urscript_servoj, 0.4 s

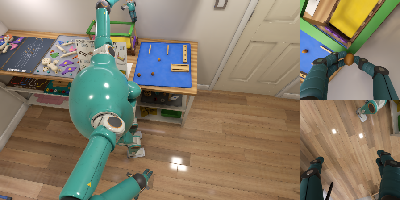R joints 65 134 -113 144 69 -36 -22, 112 -456 64, 1 1 -100, 64 77 1, 126, tips 0 -75 146, 12 74 147, -12 74 147. L joints 35 112 -52 49 -55 85 58, 249 779 249, 1 -1 -100, -25 97 -1, 16, tips 0 17 144, 12 -16 146, -12 -16 146. Torso joints 472. Base. Camera 195 -501 1024, 5 51 -86, 98 -19 -5
servoj([1.1303, 2.3421, -1.9672, 2.5102, 1.2108, -0.6321, -0.3870]) # right
rq_move(0) # right
set_thumb([0.000, -0.075, 0.146]) # right
set_index([0.012, 0.074, 0.147]) # right
set_middle([-0.012, 0.074, 0.147]) # right
servoj([0.6152, 1.9542, -0.9077, 0.8509, -0.9667, 1.4852, 1.0092]) # left
rq_move(223) # left
set_thumb([0.000, 0.017, 0.144]) # left
set_index([0.012, -0.016, 0.146]) # left
set_middle([-0.012, -0.016, 0.146]) # left
set_torso([0.472])
set_base([0.000, 0.000, 0.0000])

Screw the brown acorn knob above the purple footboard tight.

servoj([0.6129, 1.9444, -0.8882, 0.8409, -0.9834, 1.4935, 0.1374]) # left
rq_move(254) # left
set_thumb([0.000, -0.002, 0.136]) # left
set_index([0.012, -0.001, 0.140]) # left
set_middle([-0.012, 0.001, 0.139]) # left
set_base([0.000, 0.000, -0.0001])
